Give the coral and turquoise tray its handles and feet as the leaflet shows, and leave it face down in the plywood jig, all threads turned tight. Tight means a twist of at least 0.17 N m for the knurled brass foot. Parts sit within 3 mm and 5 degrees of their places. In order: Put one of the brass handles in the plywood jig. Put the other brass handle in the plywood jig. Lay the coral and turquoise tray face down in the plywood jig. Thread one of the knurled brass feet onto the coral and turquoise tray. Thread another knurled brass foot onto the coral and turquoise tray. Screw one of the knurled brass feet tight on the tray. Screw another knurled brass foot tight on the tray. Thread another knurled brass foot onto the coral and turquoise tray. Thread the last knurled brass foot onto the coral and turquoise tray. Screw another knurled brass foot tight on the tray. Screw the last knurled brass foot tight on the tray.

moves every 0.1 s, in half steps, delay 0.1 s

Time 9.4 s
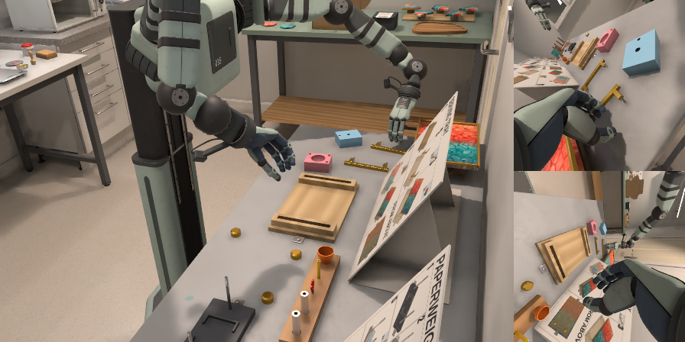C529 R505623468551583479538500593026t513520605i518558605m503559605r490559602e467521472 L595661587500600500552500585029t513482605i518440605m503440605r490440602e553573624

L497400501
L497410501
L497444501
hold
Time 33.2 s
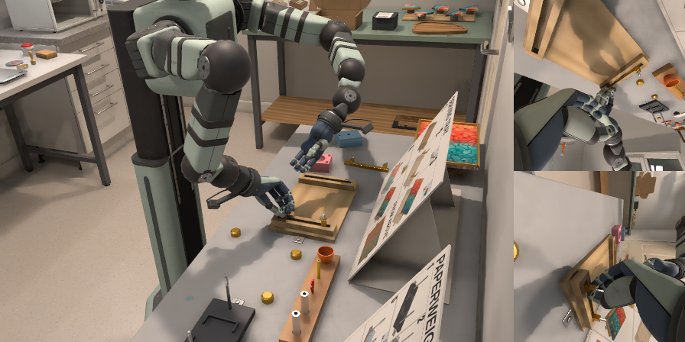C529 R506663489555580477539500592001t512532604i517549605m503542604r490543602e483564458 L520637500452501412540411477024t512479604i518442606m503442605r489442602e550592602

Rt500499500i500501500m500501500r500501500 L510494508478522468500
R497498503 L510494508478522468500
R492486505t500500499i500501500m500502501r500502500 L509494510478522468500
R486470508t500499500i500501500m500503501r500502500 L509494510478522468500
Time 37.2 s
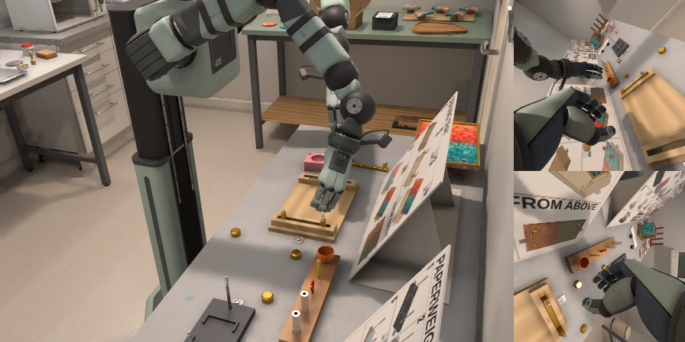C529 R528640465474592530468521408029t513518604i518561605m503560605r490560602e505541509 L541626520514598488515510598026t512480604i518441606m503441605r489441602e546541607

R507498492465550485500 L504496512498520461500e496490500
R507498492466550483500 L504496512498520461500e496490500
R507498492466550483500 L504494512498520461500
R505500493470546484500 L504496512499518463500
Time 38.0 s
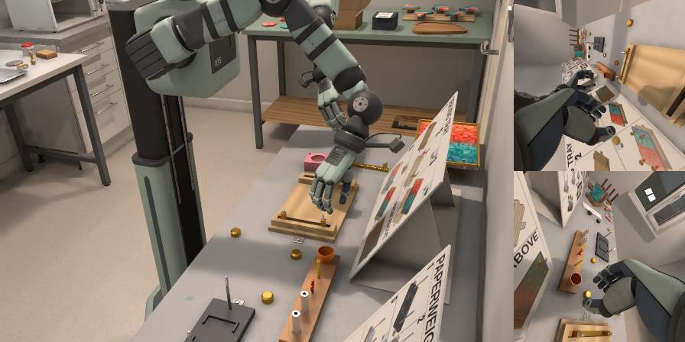C529 R532640461500600500423500436029t513518604i518561605m503560605r490560602e507544509 L544624523552583478538500592026t512480604i518441606m503441605r489441602e545537608

R497498501
hold
hold
L498500499
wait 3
B499503504
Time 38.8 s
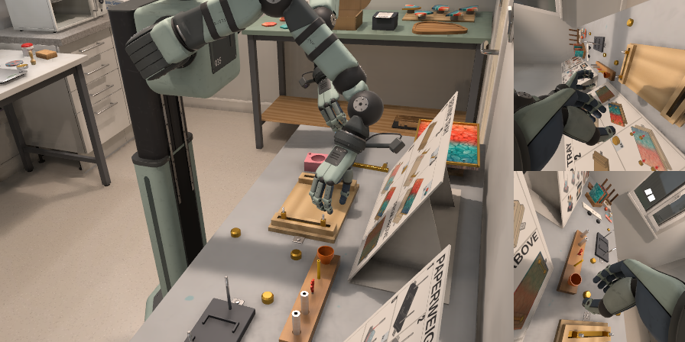C529 R532640461500600500423500436029t513518604i518561605m503560605r490560602e507544509 L544624523552583478538500592026t512480604i518441606m503441605r489441602e545538607

B497512514
B493525529
B489538544
B485547555
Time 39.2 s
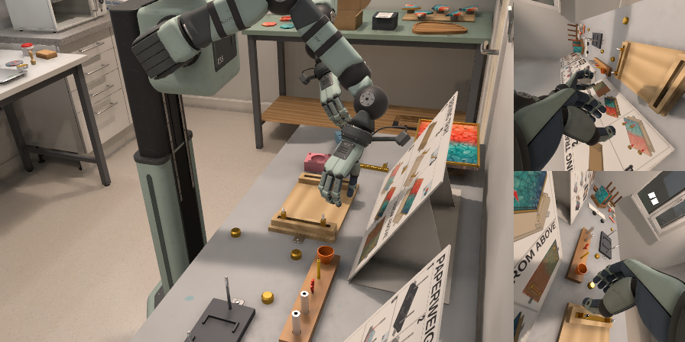C529 R542641478500600501429501430029t513518604i518561605m503560605r490560602e513544525 L549625540553583483531499595026t512480604i518441606m503441605r489441602e543538626

B483553562
L495498502 B483556565
B483555564
B484550560
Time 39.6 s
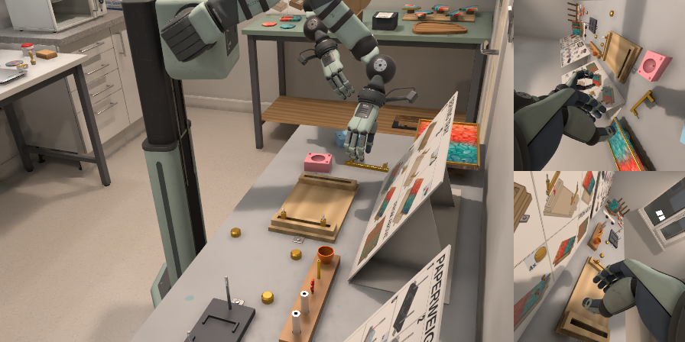C529 R560640526500600500444500417029t513518604i518561605m503560605r490560602e523544564 L555624588556583493512500599026t512480604i518441606m503441605r489441602e532537669

B487543551
B490533539
B494521524
B498508510
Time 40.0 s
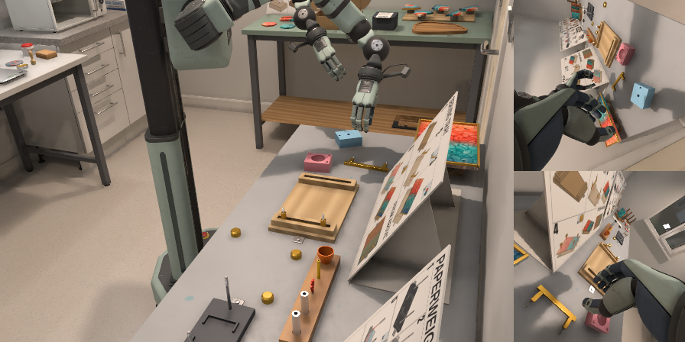C529 R565640557500600499454499411029t513518604i518560605m503560605r490560602e525544589 L553624618556583500499501600026t512480604i518441606m503441605r489441602e521538694

hold
hold
hold
hold
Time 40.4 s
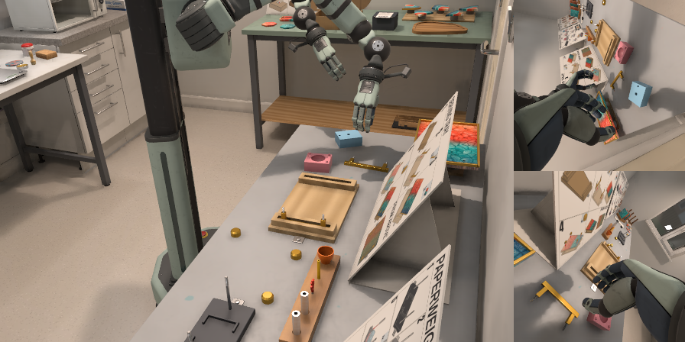C529 R566641554500600500454500411029t513518604i518560605m503560605r490560602e525544590 L553625616556583501499500600026t512480604i518441606m503441605r489441602e521538695

hold
hold
hold
hold
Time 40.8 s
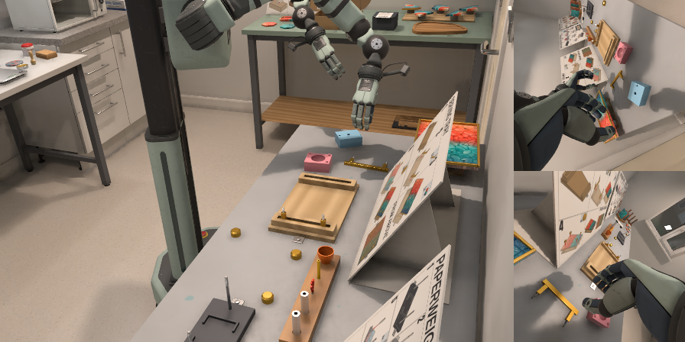C529 R566640556500600500455500411029t513518604i518560605m503560605r490560602e525544590 L553624617556583500499500600026t512480604i518441606m503441605r489441602e521538695

hold
R494544498
R493590497
R494606498500502500500
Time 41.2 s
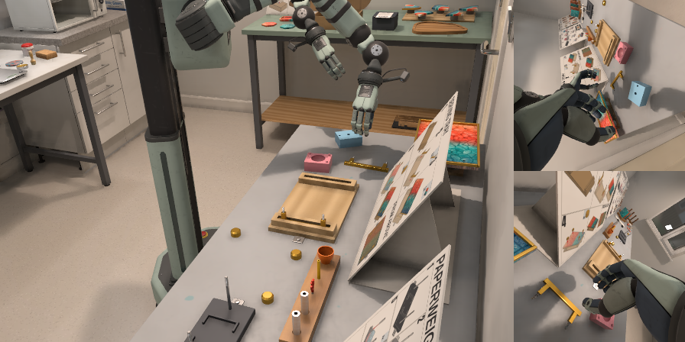C529 R565650555500600500455500411029t513518604i518560605m503560605r490560602e527551589 L553624617556583500499500600026t512480604i518441606m503441605r489441602e521538695

R497598497
R497580497
R496562499
R496540500
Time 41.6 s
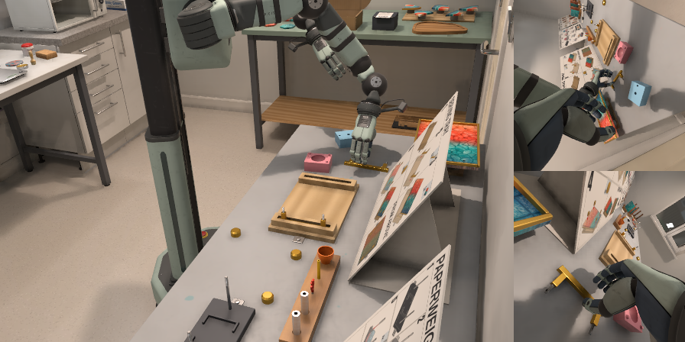C529 R565668555500600500454500411029t513518604i518560605m503560605r490560602e531567587 L553625617556583500499500600026t512480604i518441606m503441605r489441602e521538695

R497524501
R497510501
R497506501
hold
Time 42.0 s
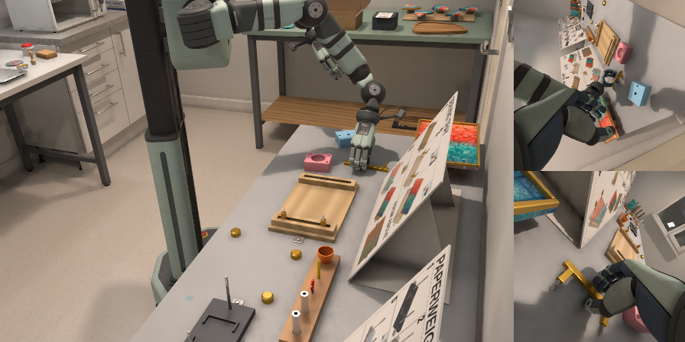C529 R565671555500600500453500411029t512518604i518561605m503560605r490560602e531570587 L553624617556583500499500600026t512480604i518441606m503441605r489441602e521538695

Ri499499500
Rt500501500m500499500r500498500
R495504502t500504500i500496500m500496500r500495500
R495502502r500495500
R495502502i500495500m500496500r500495500
Rt500504500i500495500m500496500r500494500
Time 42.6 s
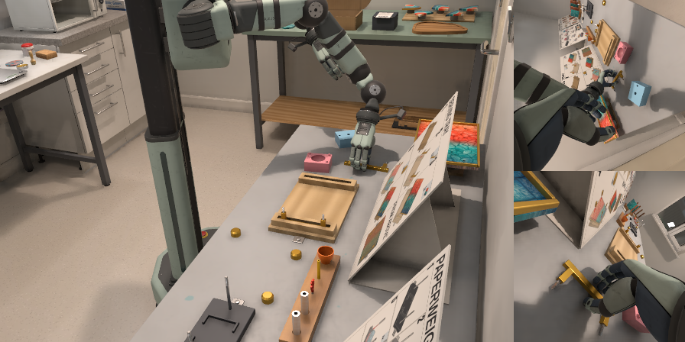C529 R565671555500600500454500411024t512521604i518559605m503556605r490556602e531569587 L553625617556583500499500600026t512480604i518441606m503441605r489441602e521538695

Ri500495500m500496500
Rt500503500i500495500m500496500r500494500
Rt500503500i500494499m500496500r500494500
Rt500503500i500494499m500496500r500494500
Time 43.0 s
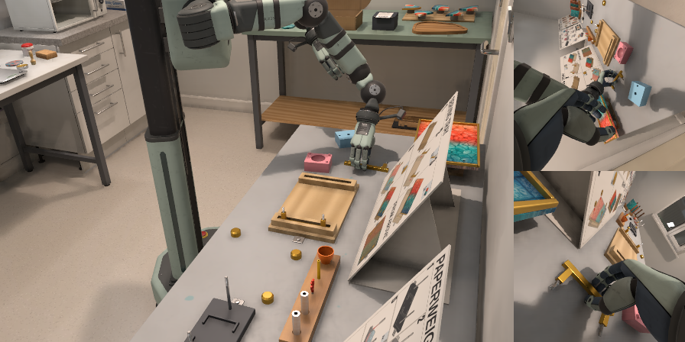C529 R565671555500600499453500412017t512524604i518555606m503552605r490550602e531569587 L553624617556583500499500600026t512480604i518441606m503441605r489441602e521538695

Rt500504500i500494499m500496500r500498500
Ri500496500m500495500r500501499
Rt500503500i500497500m500495500
Rt500498500i500497500m500499500
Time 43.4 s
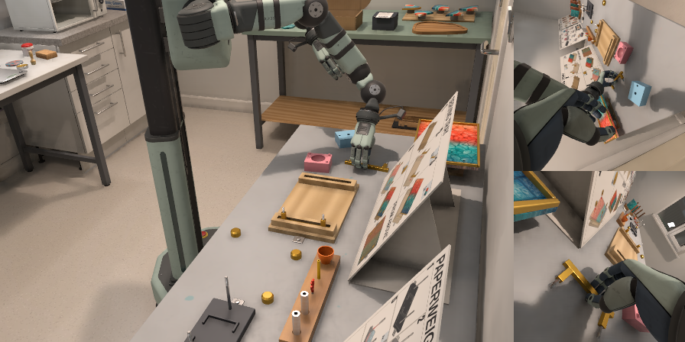C529 R565671555500600500454500411008t513527604i518549605m503547605r489547602e531569587 L553624617556583500499500600026t512480604i518441606m503441605r489441602e521538695

Ri500496500m500501500
Ri500496500
Rt500504500i499500500m500499500
Rt501511498i499498499m500496499
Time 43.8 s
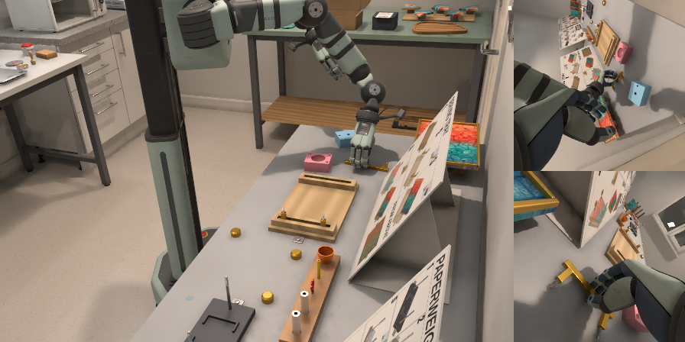C529 R565671555500600500454500411009t513525604i518546605m503547605r489548602e531569587 L553624617556583500499500600026t512480604i518441606m503441605r489441602e521538695

Rt502517495i499495497m501495498r500499500
Ri500493497m501495498
R496500500t501515495i500491497m501494498
Rr500499500
R496498500
Rr500499500
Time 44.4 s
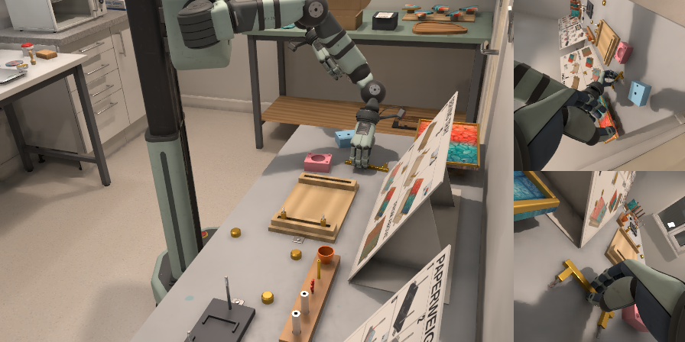C529 R565671555500600500454500411005t513528604i518546605m504546606r489547602e531569587 L553624617556583500499500600026t512480604i518441606m503441605r489441602e521538695

hold
hold
R498476499 L497500501
R498450499 L497502501
R499422502503500499500 L496504500
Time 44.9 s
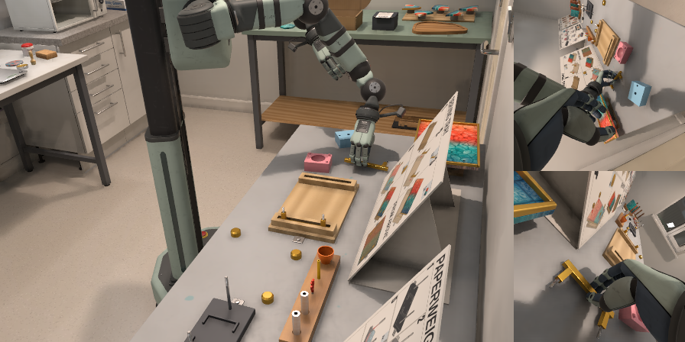C529 R565666555500600500454500411005t513528604i518546605m504546606r489546602e530564587 L553625617556583500499500600026t512480604i518441606m503441605r489441602e521538695

R497410507508500501500 L496504499
R496420522527502502500 L498504499
R494440538548504503500 L498504499
R496454545556504504500 L496504499
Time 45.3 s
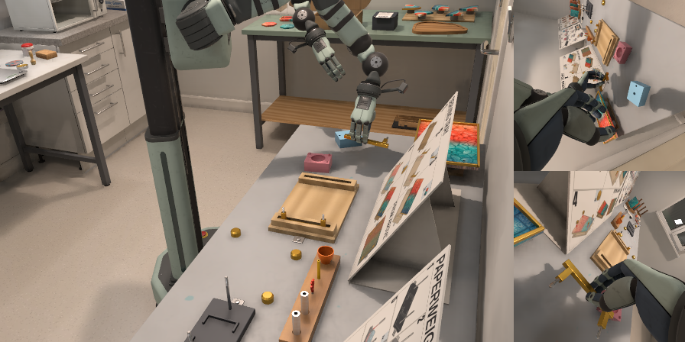C529 R565649561499598520453517414005t513528604i518546605m504546606r489546602e527546580 L553626617556583500499500600026t512480604i518441606m503441605r489441602e521539695

R495466547559504503500 L496504499
R495476547559504503500 L498504499
R494484549559504503500 L497504501
R494488549559504503500 L497504501
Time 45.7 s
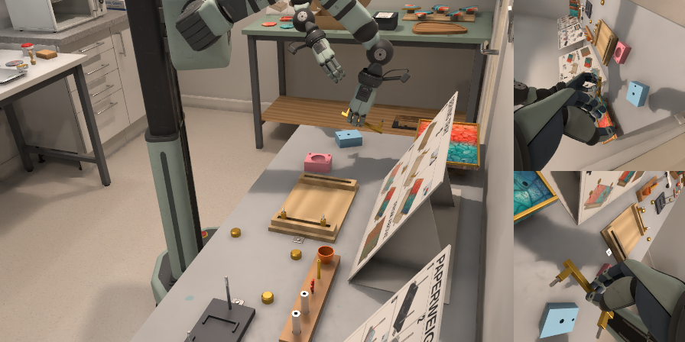C529 R564643573498580559450550430005t513529604i518546605m504546606r489546602e525540561 L553627617556583500499500600026t512480604i518441606m503441605r489441602e522539695

R494490551558504505500 L497504501
R494490551558506505500 L498502499
R494490551559506503500 L497502501
R494488551559504503500 L496504500
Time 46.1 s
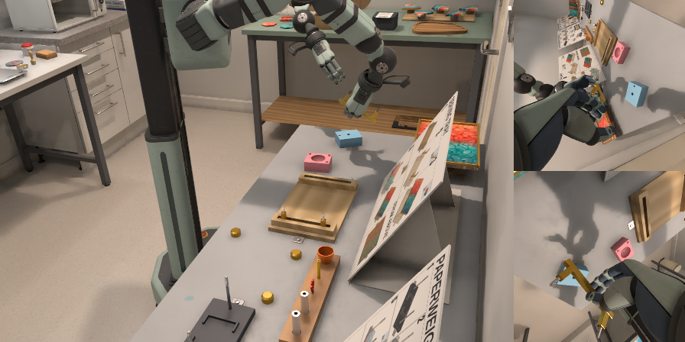C529 R563640585498547588446574459005t513529604i518547606m504546606r489546602e523548543 L553628617556583500499500600026t512480604i518441606m503441605r489441602e522540694

R493486553559504503500 L496504500500502500500
R494484555559504503500 L497504501
R494484551554504503500i499491496m500493496r500499500
R495490530533504502500 L499502504
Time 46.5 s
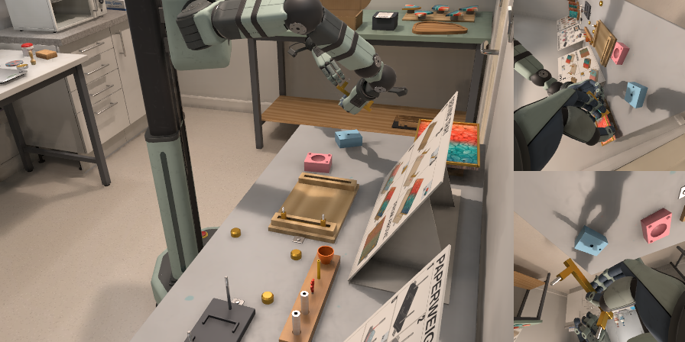C529 R562635597499506600443582495005t513529604i518547606m504546606r489546602e521564532 L553629617556583500500500600026t512480604i518441606m503441605r489441602e522541694

hold
hold
R497498503m500494497r500499500
hold
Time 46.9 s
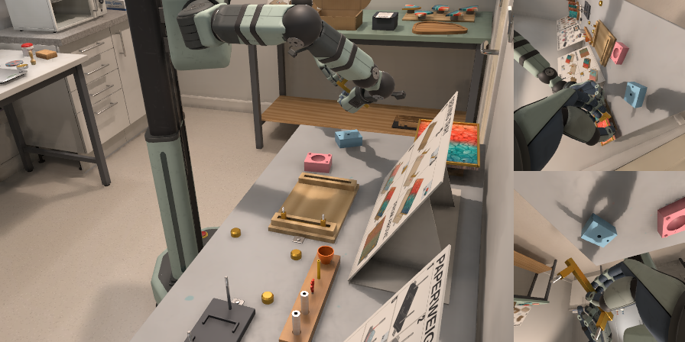C529 R562635598500501600443582499005t513529604i517547605m504545605r489545602e520566530 L553629617556583500500500600026t512480604i518441606m503441605r489441602e523541694

hold
R499498504
Rr500498499
R497498503
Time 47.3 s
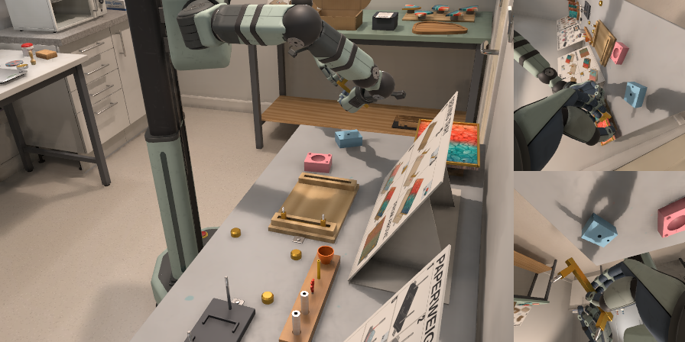C529 R562635598500501600443582499005t513529604i517547605m503545605r489545602e520566531 L553629617556583500500500600026t512480604i518441606m503441605r489441602e523541694

hold
hold
hold
B500498496
B500494485
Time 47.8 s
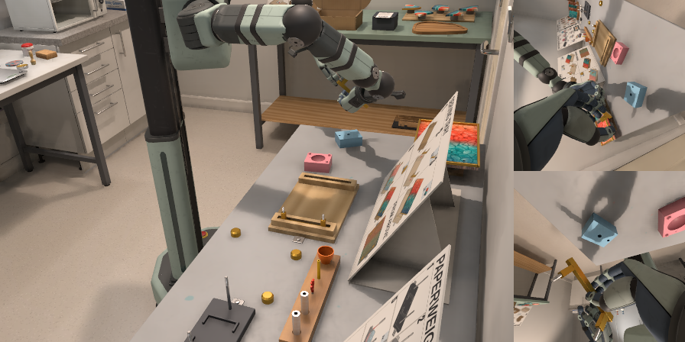C529 R562635598501501600443582499005t514529604i517547605m503545605r489544601e520566530 L553629617556583500500500600026t512480604i518441606m503441605r489441602e523541694

B499487469
Rt499514495m500495498r501500500 B498480453
R495500492503500499500 L497498492 B498475442
R495500492 B498472435
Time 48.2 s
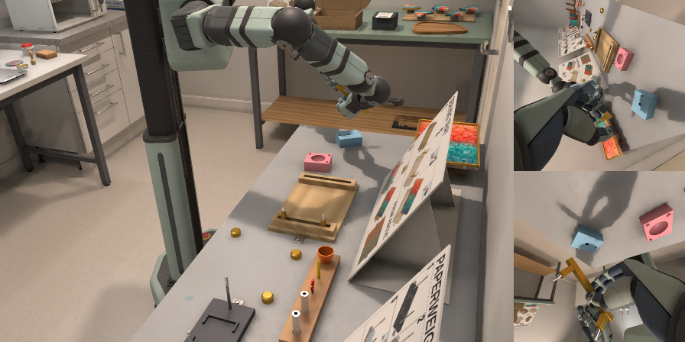C529 R558635579511502599443582505005t514529604i517547605m503545605r490544601e506566513 L551629599556583493511500599026t512480604i518441606m503441605r489441602e530541675

B497471432
R499496504 B497472434
B497475441
B498480452
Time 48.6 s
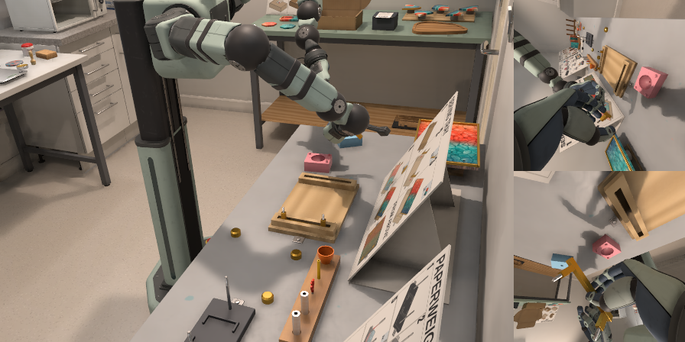C529 R545635543531500595446582517005t513529604i517547605m503545606r490544601e481566490 L542629564553583483531500595026t512480604i518441606m503441605r489441602e537541644

B499486466
B500493482
R502498507
Rt498514495i500490496m501494497r499500500 L502500507500500500500
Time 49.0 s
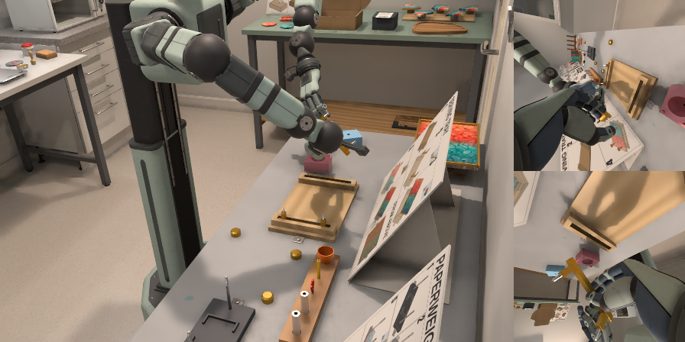C529 R537635529539500592447582522005t513529604i517547605m503545606r490544601e472566484 L536629550552583478539500592026t512480604i518441606m503441605r489441602e538541634

hold
hold
hold
hold
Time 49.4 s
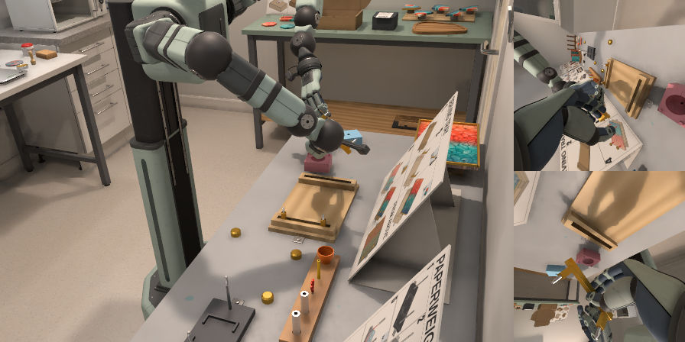C529 R537635530539501592447582522005t513529604i518547605m503546606r489545602e472567484 L536629551552583479539500592026t512480604i518441606m503441605r489441602e538541634

hold
hold
R497528501497496497500 L496500488504500512500
R494560498495494496500 L494502470509500522500
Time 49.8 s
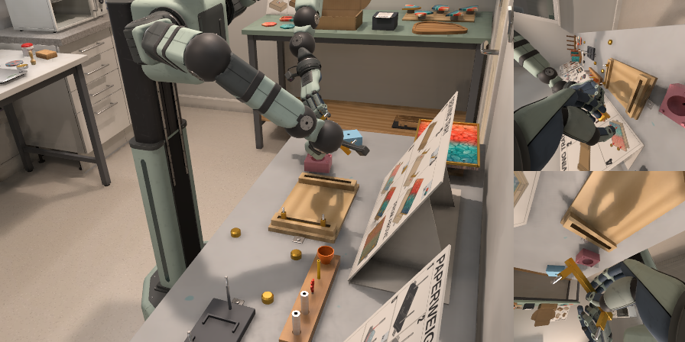C529 R538635530539501592448582521005t513529604i518547605m503546606r489545602e473568484 L536629550551584479539500592026t512480604i518441606m503441605r489441602e538541633

R495572496495494496500 L493504461512500526500
R495568496496494494500 L494504459512498526500
R496552499495496496500 L494502464510498525500
R497534501 L494502470508500524500
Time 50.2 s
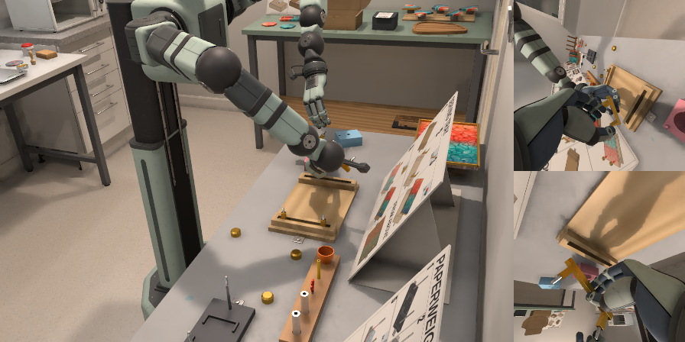C529 R537651529534502594449585516005t513529604i518547605m503546606r489545602e477577487 L535631542533593487538499593026t512480604i518441606m503441605r489441602e537542625

R499516504 L496502483505500515500
R497504503500500500500 L498500495502500505500
R497498503
hold
